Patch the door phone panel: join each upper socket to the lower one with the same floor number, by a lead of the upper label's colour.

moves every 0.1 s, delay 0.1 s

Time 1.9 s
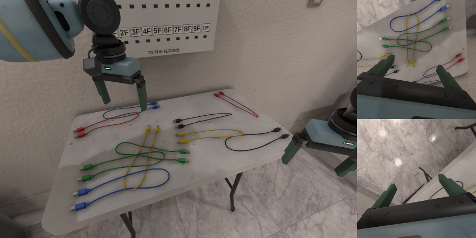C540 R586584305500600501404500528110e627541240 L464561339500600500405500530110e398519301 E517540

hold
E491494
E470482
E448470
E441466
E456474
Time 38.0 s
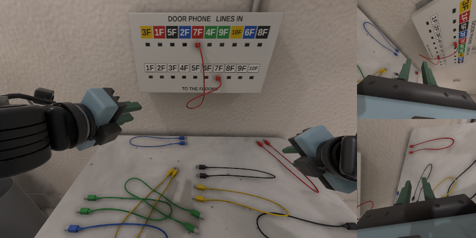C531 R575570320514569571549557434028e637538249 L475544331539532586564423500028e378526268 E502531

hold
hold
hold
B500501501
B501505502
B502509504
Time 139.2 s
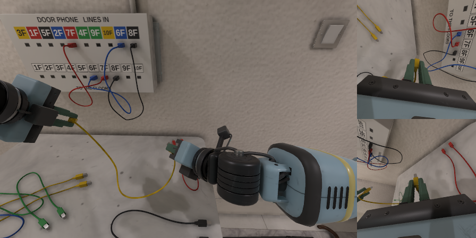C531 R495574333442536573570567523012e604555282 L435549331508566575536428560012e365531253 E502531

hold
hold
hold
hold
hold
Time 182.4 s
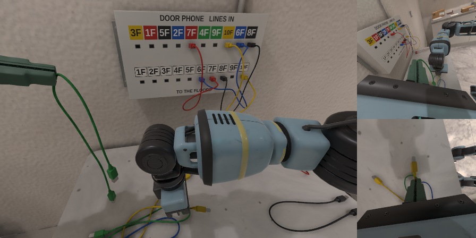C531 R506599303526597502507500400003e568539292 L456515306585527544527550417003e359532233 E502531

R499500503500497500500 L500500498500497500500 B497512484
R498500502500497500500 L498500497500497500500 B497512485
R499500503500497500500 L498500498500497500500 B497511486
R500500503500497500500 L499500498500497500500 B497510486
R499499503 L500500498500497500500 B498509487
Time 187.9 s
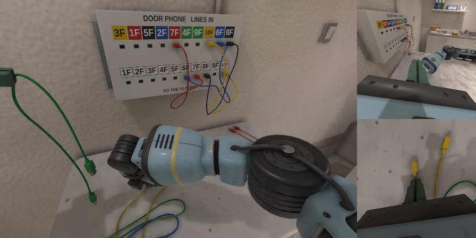C531 R477614333510594531595500469003e542548289 L441516306585520549546517413003e355542223 E502531

hold
hold
hold
R500500500500500500517
hold
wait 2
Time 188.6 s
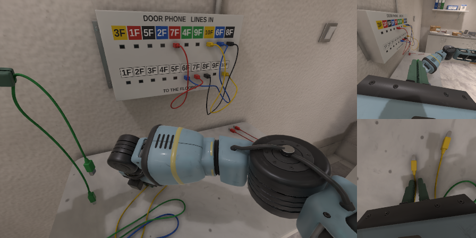C531 R477614333510594531595500469011e542548289 L441516306585520549546517413003e355542223 E502531

R500499500
R502490499
R506478497502499499500
R517474491506498498500
R529476483510496497500
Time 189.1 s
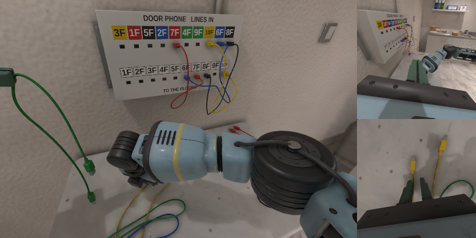C531 R478609332510594532595500469020e544545290 L441516306585520549546517413003e355542223 E502531

R539484481512495496500
R544492481512494496500e543479501 L501500501
R544496487511494496500 L511499509499498500500e502492511
R542496494509493497500 L524498520499497501500e504486525
R541497500507493497500 L534498528499495502500e509482537
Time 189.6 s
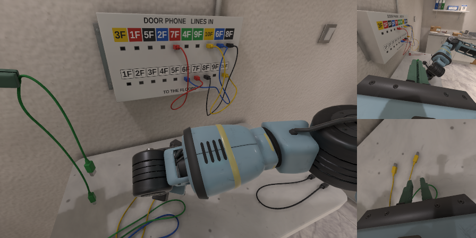C531 R498602324512584553598500479020e566535292 L443516307584520550547516413003e355541225 E502531

R540493504507493498500 L538497531499494502500e513480542
R539494506506493498500 L539498530499494502500e518483546
R538493508505493498500 L540499530499494501500e520486545
R537494509505493499500 L541500530499494501500
R537492509505492500500 L541500529499494502500
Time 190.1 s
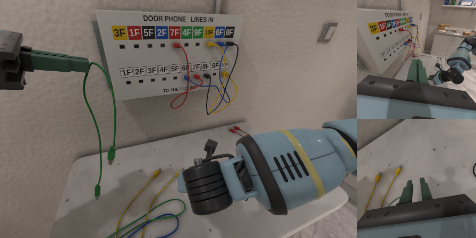C531 R520598325507577564600497492020e588530287 L463515323578525557555516418003e363531248 E502531

R538492507506492500500e545495478 L542502527498493502500
R537491505507492501500e546497474 L542504526498493502500
R537491504507492503500e547501469 L543507523498493503500
R537491503507492504500 L544510519498493503500
R537490500507492505500 L546510514497493501500
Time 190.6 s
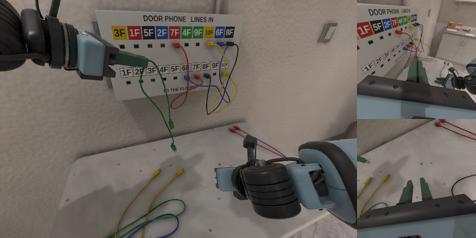C531 R540594329495568573600500507020e613529274 L487517338570530565564516425003e381519268 E502531

R536490499507491506500 L547508510497492499500e544487527
R535490498507491506500 L548504507497492497500e546487524
R534489497508491507500 L549500504496492495500e547491522
R532490496507491508500e532521445 L549499502496492493500e549495520
R531491495506491508500e525522447 L548497501497491492500e549496516
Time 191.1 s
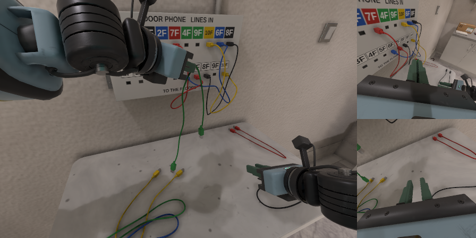C531 R559588328475556579597508524020e637536248 L513520343560533573574510434003e405514283 E502531

R527492496505493507500 L542496500497492492500e544498512
R521493497504494506500 L534496499498494493500e536499508
R513495498503495505500 L522497500499496495500e525499504
R508497499502497503500 L514498500500498497500
R504498500 L507498499500499498500
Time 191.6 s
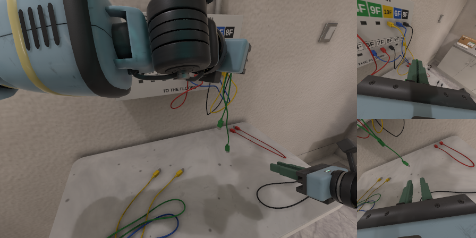C531 R572584326458545579591517538020e645543226 L533518343555529579583497444003e427512289 E502531

R502499500
hold
hold
hold
hold
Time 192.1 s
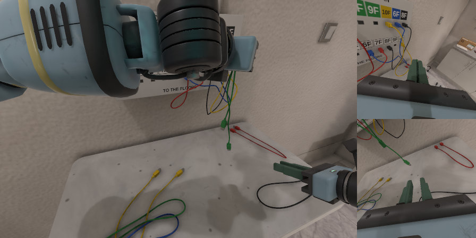C531 R573583326457544579590518539020e646543225 L535518343554528579583496444003e429512289 E502531

hold
hold
hold
hold
hold
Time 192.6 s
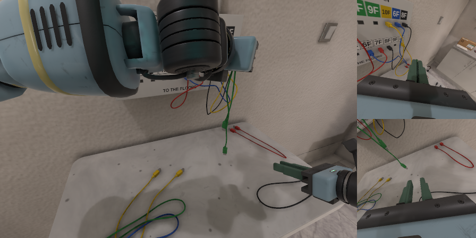C531 R573583326457544579590518539020e646543225 L535518343554528579583496444003e429512289 E502531

hold
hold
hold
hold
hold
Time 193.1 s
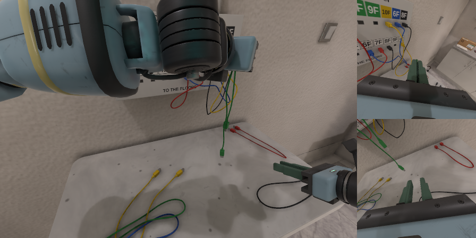C531 R573583326457544579590518539020e646543225 L535518343554528579583496444003e429512289 E502531

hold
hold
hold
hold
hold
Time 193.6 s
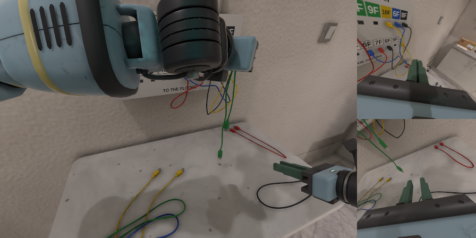C531 R573583326457544579590518539020e646543225 L535518343554528579583496444003e429512289 E502531

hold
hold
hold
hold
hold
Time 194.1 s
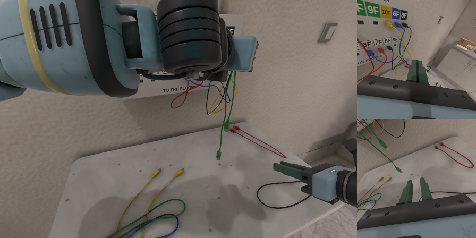C531 R573583326457544579590518539020e646543225 L535518343554528579583496444003e429512289 E502531

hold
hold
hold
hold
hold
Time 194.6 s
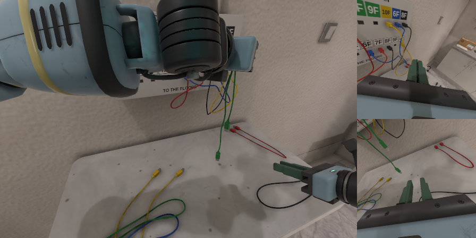C531 R573583326457544579590518539020e646543225 L535518343554528579583496444003e429512289 E502531

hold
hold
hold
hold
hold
